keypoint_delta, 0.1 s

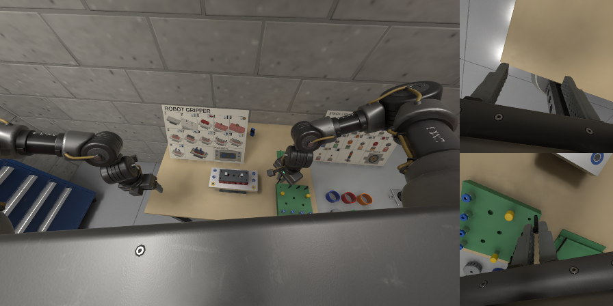R 230 672 261, 0 100 0, -53 -1 84, 8. L -334 643 198, 0 100 0, 100 0 6, 76. Base. Camera 794, 0 86 51, 100 0 0

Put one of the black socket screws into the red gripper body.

R444478514502500510502500490 L499501501500499499500499499 B500500500
